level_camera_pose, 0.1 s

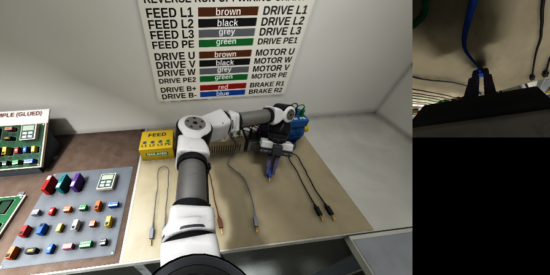R 247 580 424, -11 87 -48, 98 0 -21, 11. Base. Head -6 43. Camera 609, 0 69 73, 100 0 0
R562645356489587452598500479011 B500500500 E500500

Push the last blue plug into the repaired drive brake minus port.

R559635357492592461598500480000
